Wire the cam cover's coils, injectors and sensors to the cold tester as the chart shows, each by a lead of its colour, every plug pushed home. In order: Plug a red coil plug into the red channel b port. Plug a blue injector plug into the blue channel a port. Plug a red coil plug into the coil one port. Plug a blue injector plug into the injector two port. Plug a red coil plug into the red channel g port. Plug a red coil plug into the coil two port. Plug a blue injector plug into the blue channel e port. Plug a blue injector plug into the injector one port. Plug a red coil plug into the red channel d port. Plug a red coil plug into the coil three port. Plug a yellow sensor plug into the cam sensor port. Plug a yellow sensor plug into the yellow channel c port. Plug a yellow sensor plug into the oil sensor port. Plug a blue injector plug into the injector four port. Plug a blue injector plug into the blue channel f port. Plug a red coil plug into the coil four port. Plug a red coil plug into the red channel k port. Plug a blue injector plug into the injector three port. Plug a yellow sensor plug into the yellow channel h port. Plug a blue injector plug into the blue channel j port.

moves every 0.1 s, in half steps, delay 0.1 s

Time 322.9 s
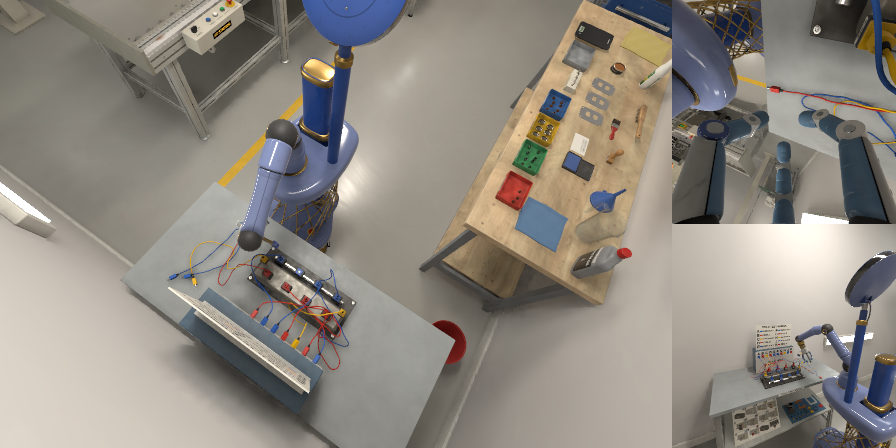C567 R443783360487586549420520444040t500472647i524514646m476514646e475693398

R461556552521482454500e454530467
R467562548517482452500
R471566544515482450500
R478568538511484452500
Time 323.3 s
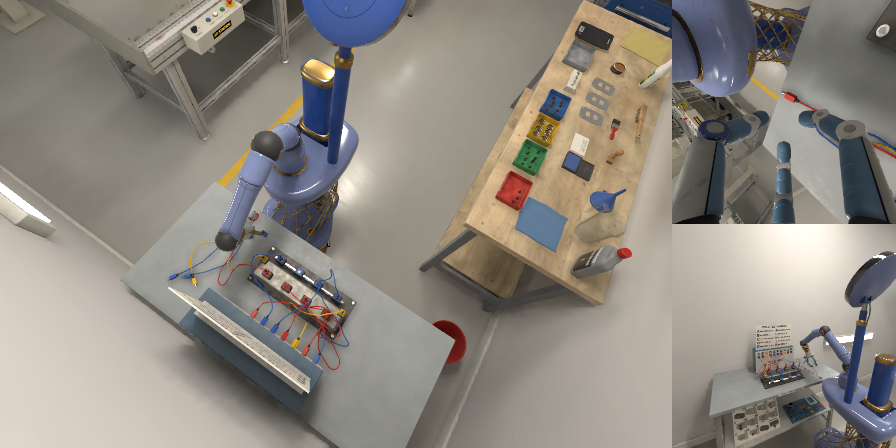C567 R436795372510579561442554439040t500472647i524514646m476514646e464698392

R484566532509486456500
R490556528504490464500
R494548522502492472500
R500544516502494482500
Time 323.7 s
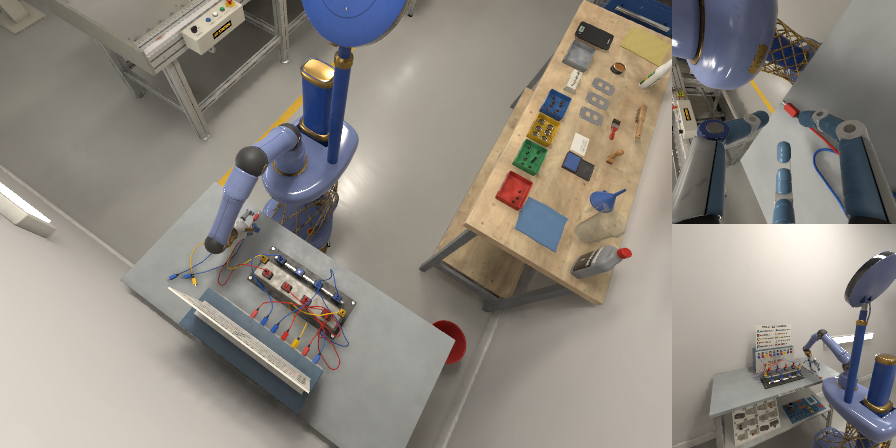C567 R434808378527569567467572438040t500472647i524514646m476514646e452709385

R502540512500498492500
R502524508
R500508504
hold
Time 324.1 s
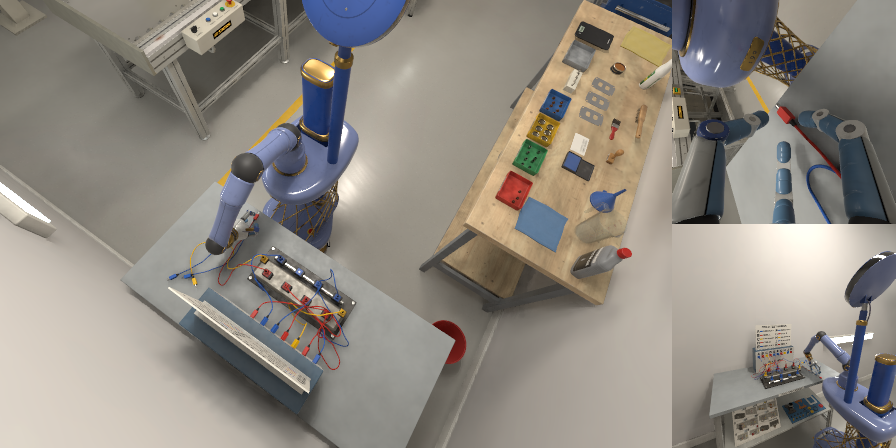C567 R434815381530567568473574438040t500472647i524514646m476514646e448714382

hold
R508506522t500503500i498499500m502499500
R515514542t500505500i496498500m504498500
R512520536502500500500t500505500m504498500
R506524520t500505500i496498500m504498500
